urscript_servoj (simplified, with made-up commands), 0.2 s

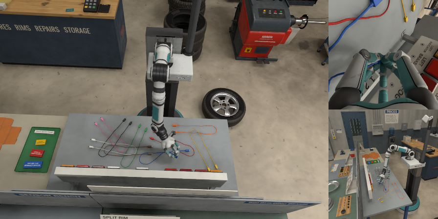R joints 2 61 109 -56 -43 48, 635 119 944, 53 54 -65, 79 -4 61, 7, tips 0 -16 145, 7 -5 139, 5 6 140, -6 7 141, -16 2 143. Torso joints 895. Base. Camera 1206 4 2393, -55 1 -84, -3 100 4
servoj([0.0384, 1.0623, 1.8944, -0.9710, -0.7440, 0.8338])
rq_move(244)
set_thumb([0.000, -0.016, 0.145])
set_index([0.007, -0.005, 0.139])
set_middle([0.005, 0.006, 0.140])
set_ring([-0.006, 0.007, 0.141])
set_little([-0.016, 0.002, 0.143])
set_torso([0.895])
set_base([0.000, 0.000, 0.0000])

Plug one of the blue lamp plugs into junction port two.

servoj([0.0302, 1.0505, 1.9445, -0.7400, -0.7467, 0.7518])
rq_move(255)
set_thumb([0.000, -0.002, 0.136])
set_index([-0.002, 0.001, 0.132])
set_middle([-0.002, -0.003, 0.132])
set_ring([0.002, -0.003, 0.131])
set_little([0.005, -0.003, 0.132])
set_base([0.000, 0.000, -0.0005])
